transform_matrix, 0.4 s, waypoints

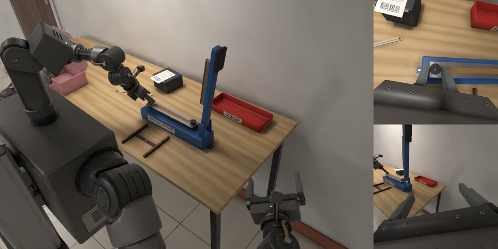R 400 -452 1030, 84 54 -7, 53 -78 32, 110. L 573 272 883, 56 -7 -83, -13 -99 0, 30. Base. Camera -124 -682 1683, 53 56 -64, 68 -73 -6
right matrix: -0.119 0.533 0.838 0.400 0.306 -0.783 0.542 -0.452 0.944 0.321 -0.070 1.030; gripper: 0.110
left matrix: 0.820 -0.126 0.558 0.573 -0.106 -0.992 -0.069 0.272 0.562 -0.003 -0.827 0.883; gripper: 0.030
base: 0.000 0.000 0.000

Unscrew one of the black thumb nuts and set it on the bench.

right matrix: -0.120 0.533 0.838 0.400 0.306 -0.783 0.542 -0.451 0.944 0.321 -0.070 1.030
left matrix: 0.820 -0.126 0.558 0.573 -0.105 -0.992 -0.069 0.272 0.562 -0.002 -0.827 0.883; gripper: 0.000
base: 0.000 0.000 -0.001
